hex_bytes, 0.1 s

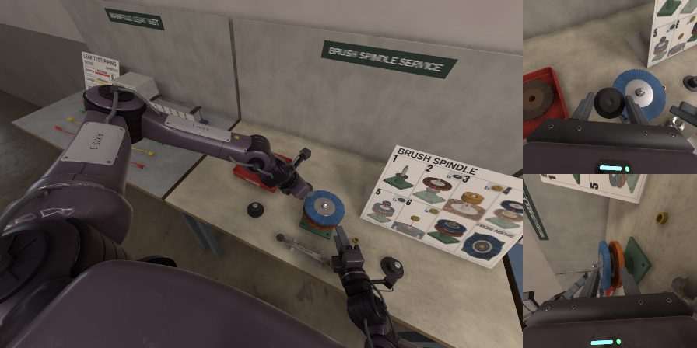R 245 601 253, 1 23 97, 11 97 -23, 38. L 149 543 400, 55 76 34, 52 0 -85, 56. Base. Camera 706, 0 77 64, 100 0 0

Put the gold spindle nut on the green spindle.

8447FC7D871F8187A9A7484B8ED85B7E280C7FF97F800800800
